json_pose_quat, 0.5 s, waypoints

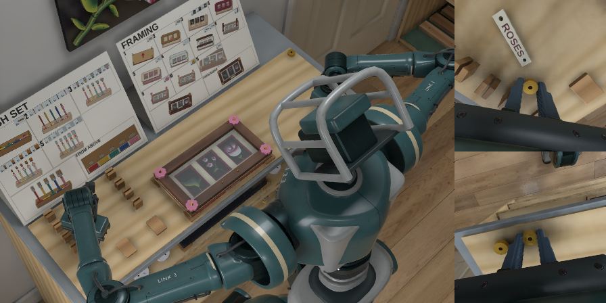R 326 -355 24, 0 1 -100, 0 100 1, 23. L 437 416 24, 0 0 -100, -87 -50 -1, 23. Base. Camera -326 693 1588, 39 -39 -83, -67 -74 3
{"right": {"position": [0.326, -0.355, 0.024], "rotation": [0.000, -0.002, 1.000, 0.003], "gripper": 0.023}, "left": {"position": [0.437, 0.416, 0.024], "rotation": [0.003, -0.866, 0.500, -0.001], "gripper": 0.023}, "base": [0.000, 0.000, 0.000]}

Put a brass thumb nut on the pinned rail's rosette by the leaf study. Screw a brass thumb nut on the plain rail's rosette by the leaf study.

{"right": {"position": [0.326, -0.315, 0.098], "gripper": 0.012}, "left": {"gripper": 0.011}}
